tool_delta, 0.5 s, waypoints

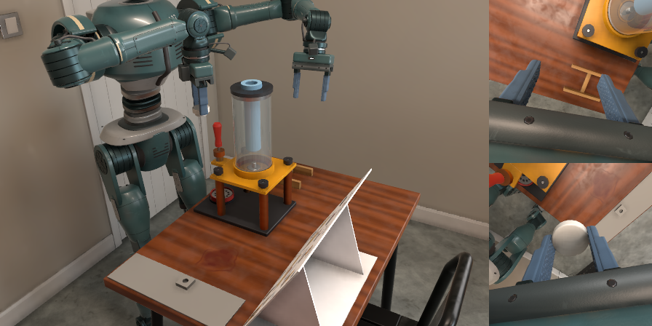R -128 421 1090, 0 100 0, 37 0 -93, 41. L 175 466 1269, -11 96 -24, -91 0 42, 73. Base. Camera 818, -2 47 88, 100 4 0

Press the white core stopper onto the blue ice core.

R641462405499501477490 L500500500
